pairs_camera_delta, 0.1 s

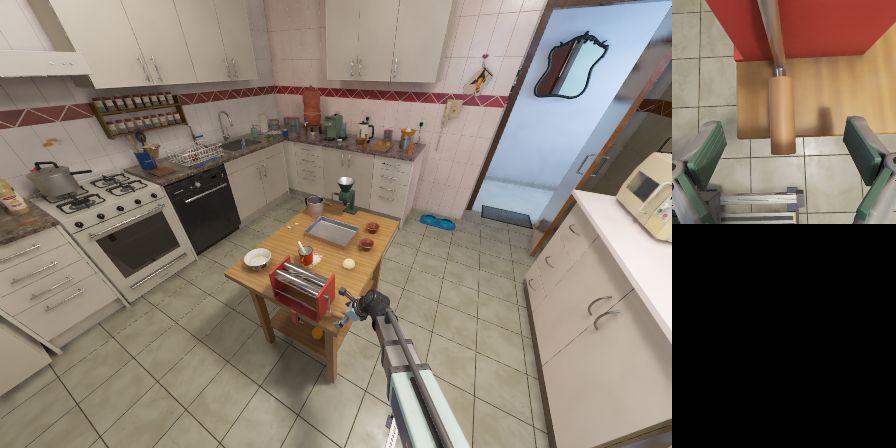R 23 385 948, -53 49 69, 49 -49 72, 96. Base. Camera 913, 0 -82 -58

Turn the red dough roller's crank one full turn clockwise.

position x=+26 y=-23 z=-34 rotation rx=+0.1 ry=+0.0 rz=-0.1 | base forward=+0 left=+0 turn_left=+0.0
